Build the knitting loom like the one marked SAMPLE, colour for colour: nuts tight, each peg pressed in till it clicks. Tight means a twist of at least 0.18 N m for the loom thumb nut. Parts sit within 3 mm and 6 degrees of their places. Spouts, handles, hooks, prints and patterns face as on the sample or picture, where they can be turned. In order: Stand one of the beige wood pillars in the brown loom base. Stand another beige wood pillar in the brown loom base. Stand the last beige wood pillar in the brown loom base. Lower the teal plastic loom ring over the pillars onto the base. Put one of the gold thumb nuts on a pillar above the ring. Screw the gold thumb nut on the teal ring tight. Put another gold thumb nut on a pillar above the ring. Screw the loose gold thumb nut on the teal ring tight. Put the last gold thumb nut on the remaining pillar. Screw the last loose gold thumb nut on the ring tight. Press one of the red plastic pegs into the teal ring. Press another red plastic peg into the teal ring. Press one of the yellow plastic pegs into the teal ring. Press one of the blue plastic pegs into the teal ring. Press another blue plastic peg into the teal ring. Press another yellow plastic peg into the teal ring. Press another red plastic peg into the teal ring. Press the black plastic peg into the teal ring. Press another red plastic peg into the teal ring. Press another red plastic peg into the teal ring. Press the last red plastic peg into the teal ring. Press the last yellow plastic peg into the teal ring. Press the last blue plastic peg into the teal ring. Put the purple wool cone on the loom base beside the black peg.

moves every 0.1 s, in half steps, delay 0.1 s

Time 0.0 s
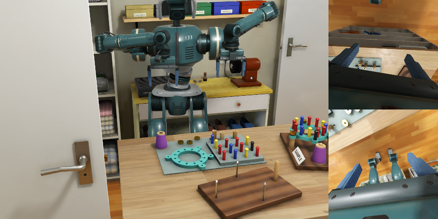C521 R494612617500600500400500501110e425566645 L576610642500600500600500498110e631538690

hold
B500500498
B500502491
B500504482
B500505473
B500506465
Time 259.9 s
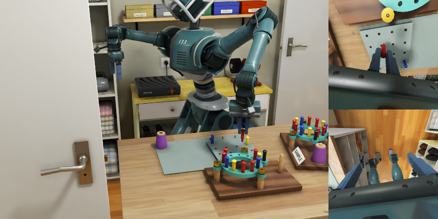C521 R433612663500600500460500592110e431566738 L570637537505599514402502520014e595538584

L500484404500470498500
L500512418500474498500
L500532448
L500536478498494500500
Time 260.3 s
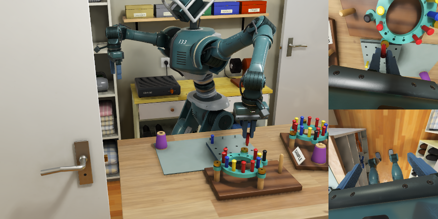C521 R433612663500600500460500592110e431566738 L570633518502599516400503498014e590546574

L502524496
hold
hold
hold
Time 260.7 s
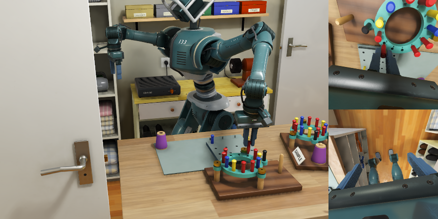C521 R433612663500600500460500592110e431566738 L570638515502599515400503495014e589550571

L498504498
L498508498
L498512500
L500514500
L502518500
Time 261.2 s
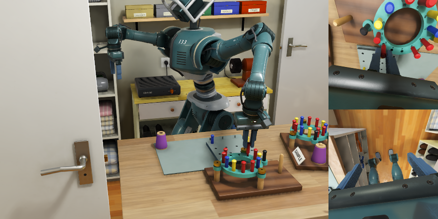C521 R433612663500600500460500592110e431566738 L570640515502599515400503495014e589551571

L502522500
L500526500
L500526500
hold
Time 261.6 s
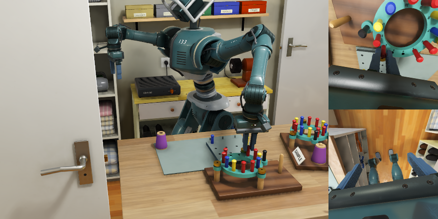C521 R433612663500600500460500592110e431566738 L570643515502599515400503495014e588552570

L500518500
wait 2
L500510500
L500502500500500500510
L500500500500500500507
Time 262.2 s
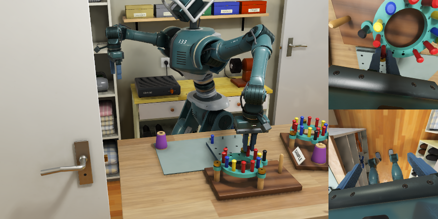C521 R433612663500600500460500592110e431566738 L570643515502599514400503495014e588553570

hold
hold
L500496500
L500482500
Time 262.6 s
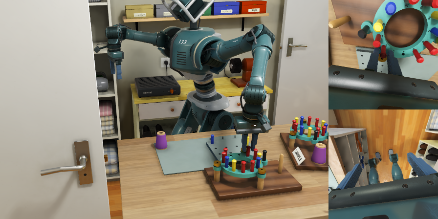C521 R433612663500600500460500592110e431566738 L570643515502599514400503495021e588552570

L500466504500502500506
L506452528504506500500e514470524
L512454554508510498500e522460538
L520480580510514498500
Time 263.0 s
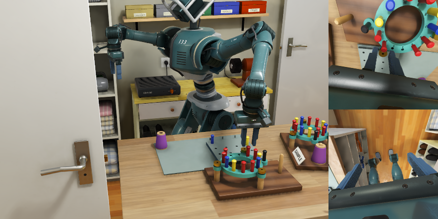C521 R433612663500600500460500592110e431566738 L570637517502599515400503497027e590548573

L524512598512516498500
L526530606512518498500
L526532606512518500500
L524532606514518500500
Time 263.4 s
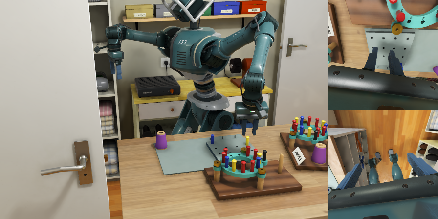C521 R433612663500600500460500592110e431566738 L575637535506597522400504509027e594540581

L524532606514518500500
L524530598512516500500
L522530588512514500500
L514532560508510500500
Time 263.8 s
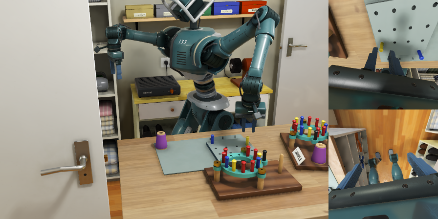C521 R433612663500600500460500592110e431566738 L580644557509595530402502521027e597536588

L506532530504506500500
L502520510
L500508502
hold
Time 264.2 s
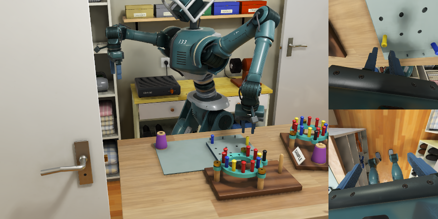C521 R433612663500600500460500592110e431566738 L582649566510594533404501527027e597537587

hold
L502516500
L502534500
L500540500
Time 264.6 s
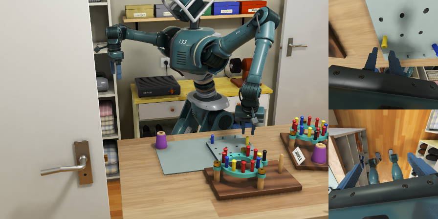C521 R433612663500600500460500592110e431566738 L583651566510594533404501526027e597537587

L500536498
L500522500
L500508500
hold
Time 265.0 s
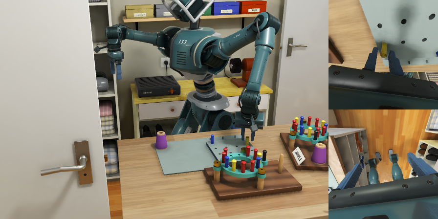C521 R433612663500600500460500592110e431566738 L583658566510594533404501527027e596542582

L500500500500500500473
hold
hold
hold
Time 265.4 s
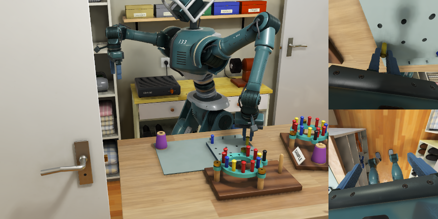C521 R433612663500600500460500592110e431566738 L583658566510594533404501527014e596542582

hold
hold
L500480500
L498460494
L484448472500502500500e506486518
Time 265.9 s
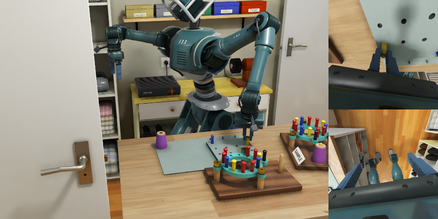C521 R433612663500600500460500592110e431566738 L583656566510594533404501527014e596541583

L470446446500506500500
L458454422500508500500
L450464408500510500500
L446470402500510500500
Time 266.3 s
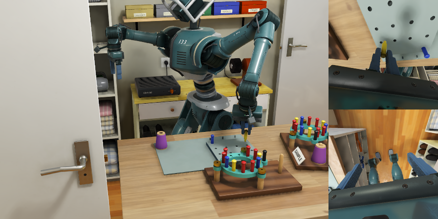C521 R433612663500600500460500592110e431566738 L577646556512594533404502530014e596539584

L446472400500508500500
L446472400500508500500
L446472404500510500500
L448474408498510500500
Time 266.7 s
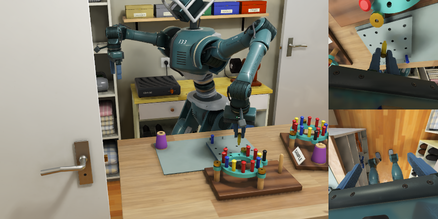C521 R433612663500600500460500592110e431566738 L567640538514594532406502535014e590548573

L454480416498508500500
L468498440
L484516466
L494516486
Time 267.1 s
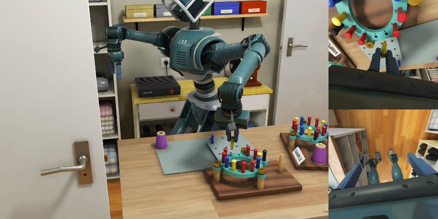C521 R433612663500600500460500592110e431566738 L557636518516594532409502540014e583561564

hold
hold
L500500500500502500500
hold
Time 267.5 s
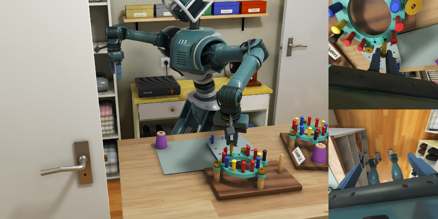C521 R433612663500600500460500592110e431566738 L556638517516594531409502540014e582564563

hold
L500502500500500498500
L498506500
L498512500
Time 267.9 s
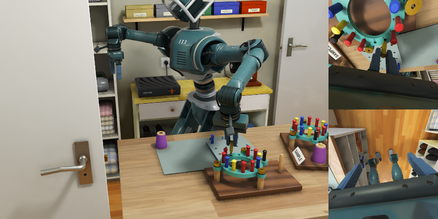C521 R433612663500600500460500592110e431566738 L556639517517594531409503541014e582564562

L500516500
L500520500
L500522500
L500524500
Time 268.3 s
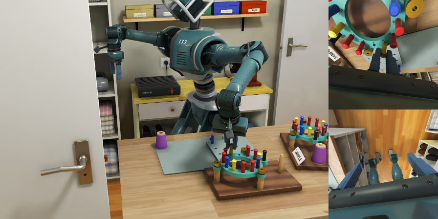C521 R433612663500600500460500592110e431566738 L556642517517594531409503541014e582566562

L500526500
hold
L500518500
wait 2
L500508500
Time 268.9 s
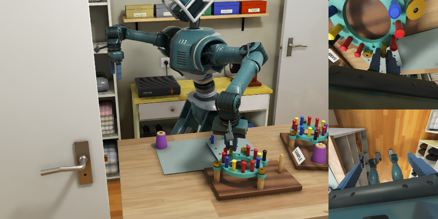C521 R433612664500600500460500592110e431566738 L556643517517594531409503541014e581567561

L500502500500500500510
L500500500500500500507
hold
hold
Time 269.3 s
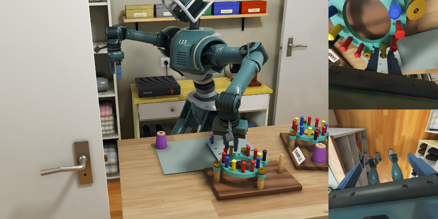C521 R433612663500600500460500592110e431566738 L556644517517594531409503541021e581567562

L500496500
L500484500
L498468502500502502506
L494452518498506504500e516458520
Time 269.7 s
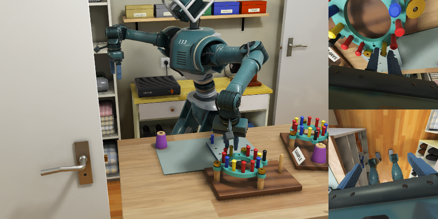C521 R433612663500600500460500592110e431566738 L556641517517594531409503541021e582566562

L492450540494514508500e528434534
L490474566490520510500e538428546
L486506586490526514500e540434550
L484526598490528514500e538446550
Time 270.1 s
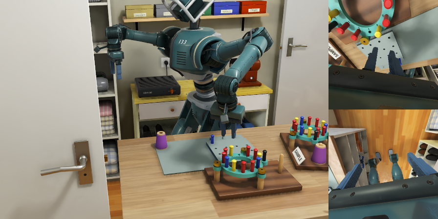C521 R433612663500600500460500592110e431566737 L554634527514596524414500551027e587554568

L484530598488528514500
L482530598488528512500
L482528596488530512500
L482528596488530512500
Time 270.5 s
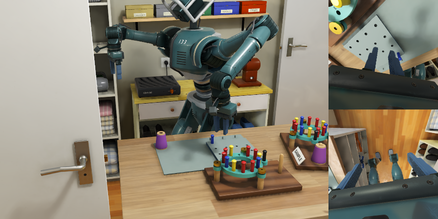C521 R433612663500600500460500592110e431566737 L550640547509599513427497568027e594544578

L482528594486528510500
L484530588488526508500
L486530578490524506500e498488508
L490530550492516506500
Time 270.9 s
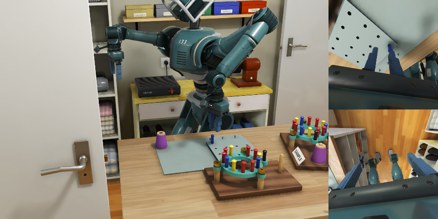C521 R433612663500600500460500592110e431566737 L547646566503600503442499582027e595538584

L496530526496510504500
L498520508
hold
L500500500
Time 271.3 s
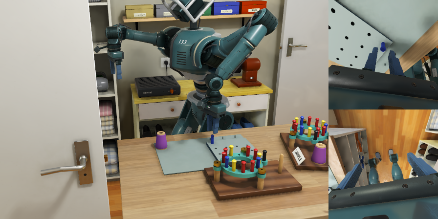C521 R433612663500600500460500592110e431566738 L546651571501600500448500585027e594539582

hold
L500502500
L502516498
L502530500
L502536500
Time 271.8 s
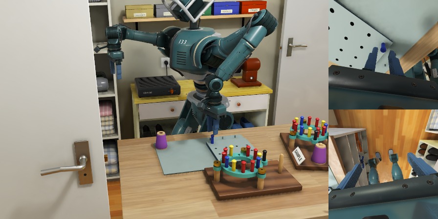C521 R433612663500600500460500592110e431566738 L546653571501600500448500585027e594540582

L500532500
L500520500
hold
hold
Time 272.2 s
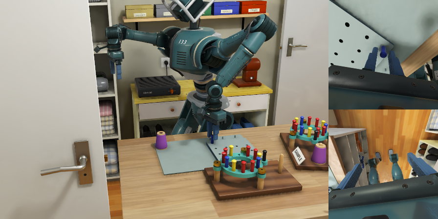C521 R433612663500600500460500592110e431566738 L546658571501600500448500585027e592544577

L500500500500500500473
hold
hold
hold
hold
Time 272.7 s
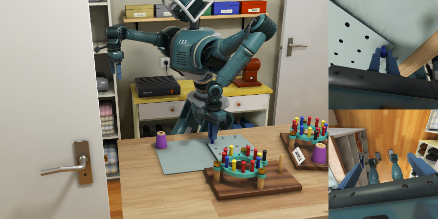C521 R433612663500600500460500592110e431566738 L546658571501600500448500585014e592544577

hold
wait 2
L500480500
L502460494
L510448470500506500500
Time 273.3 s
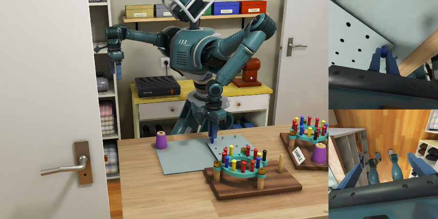C521 R433612663500600500460500592110e431566738 L546656571501600500448500585013e592543578

L518446442500512500500
L526454414500514500500
L532464400500516500500
L534470392500518500500
